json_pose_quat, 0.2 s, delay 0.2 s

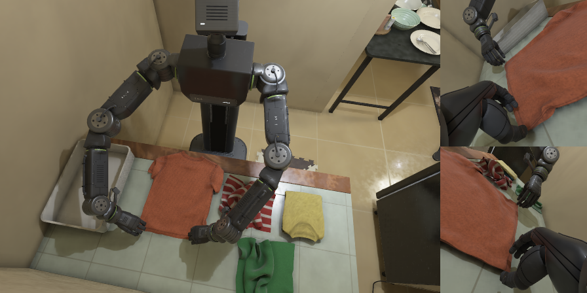R 621 -229 897, 0 3 -100, 25 97 3, 32, tips 12 17 104, 18 62 105, 3 62 105, -10 62 102, -24 63 92. L 621 28 898, 0 -3 -100, -14 99 -3, 32, tips 13 -16 104, 17 -61 105, 4 -62 105, -10 -62 102, -23 -64 92. Base. Camera 750 102 1909, -46 -5 -89, -15 99 2
{"right": {"position": [0.621, -0.229, 0.897], "rotation": [0.001, -0.128, -0.992, -0.016], "gripper": 0.032, "thumb": [0.012, 0.017, 0.104], "index": [0.018, 0.062, 0.105], "middle": [0.003, 0.062, 0.105], "ring": [-0.010, 0.062, 0.102], "little": [-0.024, 0.063, 0.092]}, "left": {"position": [0.621, 0.028, 0.898], "rotation": [0.000, -0.071, 0.997, -0.014], "gripper": 0.032, "thumb": [0.013, -0.016, 0.104], "index": [0.017, -0.061, 0.105], "middle": [0.004, -0.062, 0.105], "ring": [-0.010, -0.062, 0.102], "little": [-0.023, -0.064, 0.092]}, "base": [0.000, 0.000, 0.000]}

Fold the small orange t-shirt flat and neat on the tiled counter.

{"right": {"position": [0.621, -0.229, 0.892], "rotation": [-0.002, -0.129, -0.992, -0.012], "thumb": [0.012, 0.016, 0.104], "index": [0.017, 0.062, 0.105]}, "left": {"position": [0.622, 0.029, 0.891], "rotation": [0.001, -0.072, 0.997, -0.014], "gripper": 0.033, "thumb": [0.013, -0.017, 0.104], "index": [0.017, -0.062, 0.105]}}
